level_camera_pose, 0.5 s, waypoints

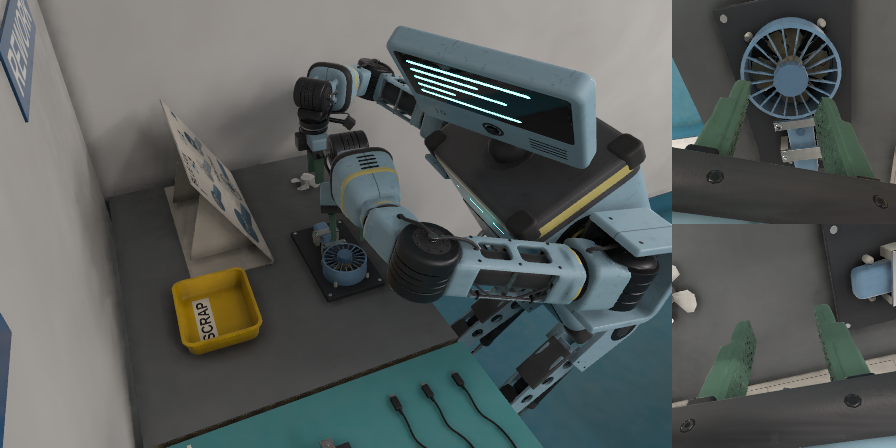R -54 717 1121, 0 100 -1, 34 -1 -94, 46. L 23 726 891, 1 100 0, -100 1 1, 50. Base. Camera 1648, 0 62 79, 100 0 0
R487679530500600499534499406046 L506682473501600500400501501050 B500500500

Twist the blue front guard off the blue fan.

R485681540500600500534500406046 L503687479501600501404501529050
